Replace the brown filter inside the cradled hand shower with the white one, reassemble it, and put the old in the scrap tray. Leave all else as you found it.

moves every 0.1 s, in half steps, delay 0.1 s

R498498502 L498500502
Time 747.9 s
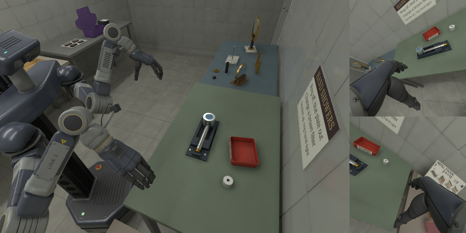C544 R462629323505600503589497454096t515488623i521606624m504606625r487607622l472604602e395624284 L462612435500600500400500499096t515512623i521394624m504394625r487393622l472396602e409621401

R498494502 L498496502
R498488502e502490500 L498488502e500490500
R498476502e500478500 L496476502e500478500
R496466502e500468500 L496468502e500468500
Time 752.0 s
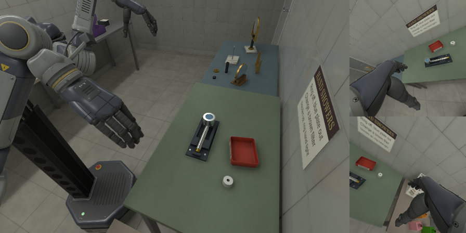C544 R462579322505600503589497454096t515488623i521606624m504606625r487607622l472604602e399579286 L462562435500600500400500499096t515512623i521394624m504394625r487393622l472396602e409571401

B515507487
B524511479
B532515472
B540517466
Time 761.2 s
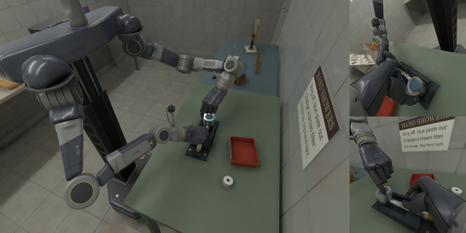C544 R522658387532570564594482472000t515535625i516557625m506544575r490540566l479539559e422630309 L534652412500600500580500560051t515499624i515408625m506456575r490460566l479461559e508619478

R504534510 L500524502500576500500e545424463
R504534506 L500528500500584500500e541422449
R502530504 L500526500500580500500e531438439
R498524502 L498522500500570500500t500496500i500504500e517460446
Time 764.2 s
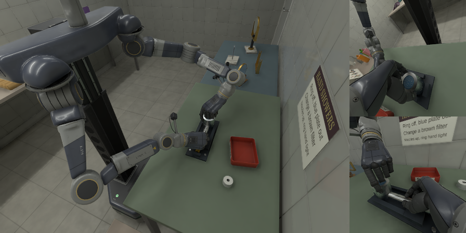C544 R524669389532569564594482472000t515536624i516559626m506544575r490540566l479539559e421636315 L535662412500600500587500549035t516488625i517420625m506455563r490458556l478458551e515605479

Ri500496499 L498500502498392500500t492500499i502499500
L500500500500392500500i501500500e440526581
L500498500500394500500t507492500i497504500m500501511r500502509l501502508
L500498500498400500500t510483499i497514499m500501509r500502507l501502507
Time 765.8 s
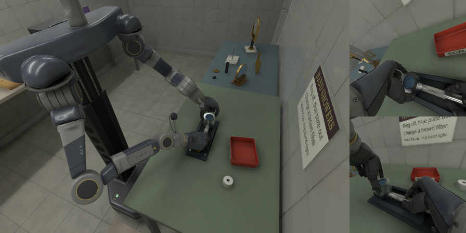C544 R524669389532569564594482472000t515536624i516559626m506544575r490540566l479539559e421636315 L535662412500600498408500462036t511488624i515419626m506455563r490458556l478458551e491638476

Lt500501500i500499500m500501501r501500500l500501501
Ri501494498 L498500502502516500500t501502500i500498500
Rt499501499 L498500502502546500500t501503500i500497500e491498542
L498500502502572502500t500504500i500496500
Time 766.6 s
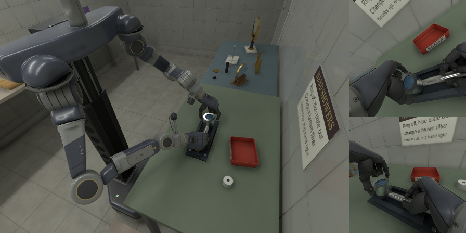C544 R524669389532569564594482472001t515535624i516558625m506544575r490540566l479539559e421636315 L535662412500600500404500527046t513495624i515411626m507456569r490460561l479461554e487636488

Rt501511497i502489496m500500497r500500497l501500497 L498500500500604500500t501500500r500500502l500500503
Rt500506498i501492497m500500497 L498500500498602502500m500500503r500500502l500500502
Rm500500497r500500497l501501497 L500500500498596502500r500500502
Ri501493498m500500497r500500497l500500498 L500498500498594500500r500500502
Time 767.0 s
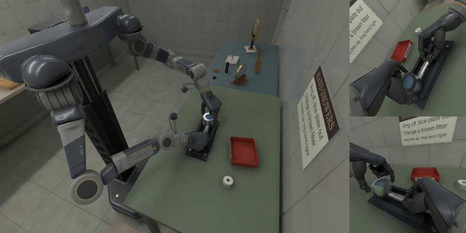C544 R524669389532569564594482472000t516538623i516558625m506544572r490540563l479539557e421636315 L535662412500600501450499586047t514496624i515411626m507457574r490460564l478461559e488625503

Rm500500497l500501498 L500496500498594500500r500500502
Rm500500497r500501498 L498498500500596500500
L498498498500600500500
L496498498500604500500
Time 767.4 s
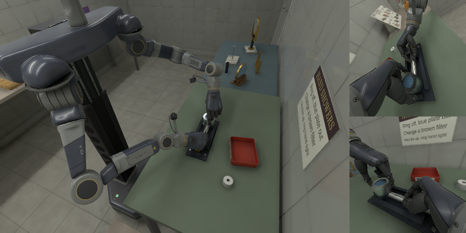C544 R524669389532569564594482472000t516538623i516558625m506544568r490541560l479540554e421636315 L535662412500600501519499598047t514496624i515411626m507457574r490460566l478461559e497617501

Rm500500499 L496498500500606500500e564462424
L498498500500604500500
L498498500500604500500
Rr500501499l500500499 L496500500500604500500e544462407
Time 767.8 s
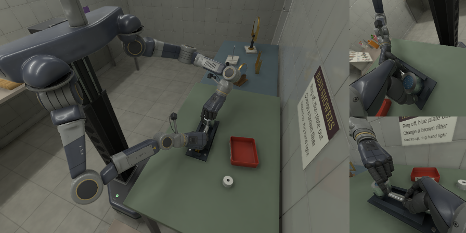C544 R524669389532569564594482472000t516538623i516558625m506544567r490541560l479540554e421636315 L535662412500600500583500556047t514496624i515411626m507457574r490460566l478461559e510610486

Rm500500499 L498500502500604500500
L498498502500596498500t501493500i500506500
L498498500500578498500t501498500i500501500e517464442
L498498502500554500500t501488500i501511500m500500499r500500498l501500499e513460462
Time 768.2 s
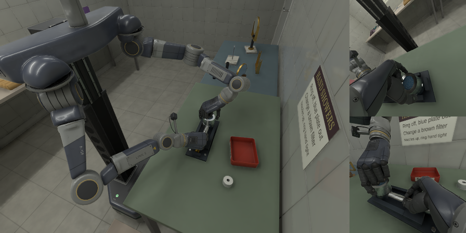C544 R524669389532569564594482472000t516538623i516558625m506544566r490542559l479540553e421636315 L534662412500600499599500485042t515492625i515414626m507457574r490460566l478461559e518603468

L498500502500526500500t500497500i500503500m499500500r501500500l500500501
L498500500500494500500t500502500i500503500r500500501
L498500500500464500500t499492499i500507499r500500501l500500501
L498500502500436500500t501478497i502521497m501500497r500500497l501500497e495512540
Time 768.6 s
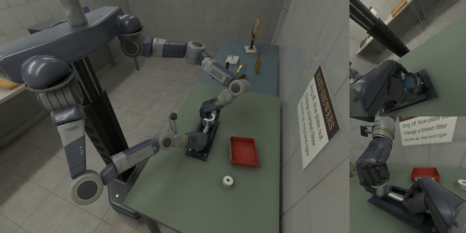C544 R524669389532569564594482472000t516538623i516558625m506544566r490542559l479540553e421636315 L534661412500600500597500475039t515491625i515418626m506457574r490460566l478461560e519598463

L498500502500414500500t502466493i503532492r500500497l501500497
L498500500500402500500t503467493i503532492m501500497r500500497
Rr499500499 L498498500498396500500t504467493i503532492m500500497r500500497l501500497
L500498500498396500500t504471494i502528494m500500497
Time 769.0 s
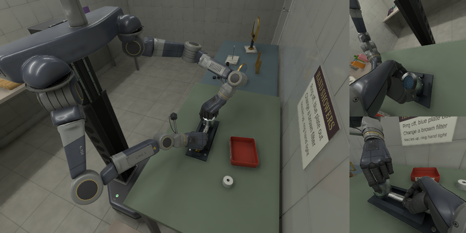C544 R524669389532569564594482472000t516538623i516558625m506544566r490542559l479540553e421636315 L535662412500600500592499539034t514488624i516420625m507456571r490460563l479461557e516603477

L500500500500396500500t504475495i502524495m500500497r500500497
L500500500500396500500t503479497i501520497m500500497r500500497l500500498e446526581
L500498500500396500500t502483498i501516498m500500497l500500498
L498500500498398500500t501486499i501514499m500500497r500499497l500500498
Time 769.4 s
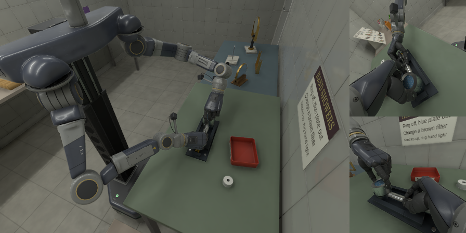C544 R524669389532569564594482472000t516538623i516558625m506544566r490542558l478540553e421636315 L535662412501600501537499593034t515487624i515419625m507456567r491460559l479461554e505611496

L498500500498402500500t501488499i501512499m500500497l500499498e447528545
L498500500498406500500m500499498e446550519
L500500500500408500500t501484498i501517498r499499499
L500500500500408502500t502480497i501520497l500499499e468550487
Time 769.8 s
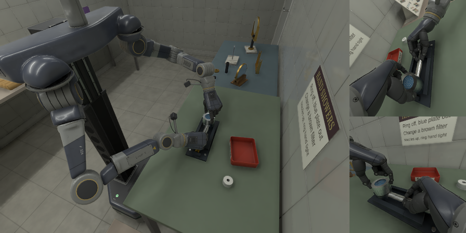C544 R524669389532569564594482472000t516538623i516558625m506544566r490542558l478540553e421636314 L535661412500600500466500594035t515488624i515419626m507456563r491459557l479460552e493618506

L500500500500404500500t502479497i502521496r499499499
L500500500500398500500i502520497r500498499
L502500500500396500500t503480497i502519497l500499500
L502500500502394500500t503481497i502518497e520542413
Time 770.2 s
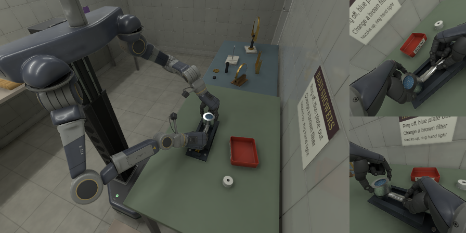C544 R524669389532569564594482472000t516538623i516558625m506544566r490542558l478540553e421636314 L535661412500600499412500547035t514488624i515420625m507455563r490458556l478459551e487630499

L500500500502394500500
L500498502502398500500t502481498i501517498e534516401
L498498502502412500500t503481498
L498500500502430500500
